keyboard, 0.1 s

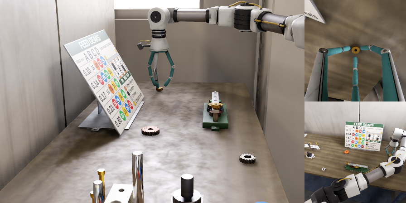R 26 399 1638, 0 100 0, 30 0 96, 40, tips 0 -26 199, 23 13 199, -23 13 199. Base. Camera 1324, 0 28 96, 100 1 0

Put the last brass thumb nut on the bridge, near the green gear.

> f4
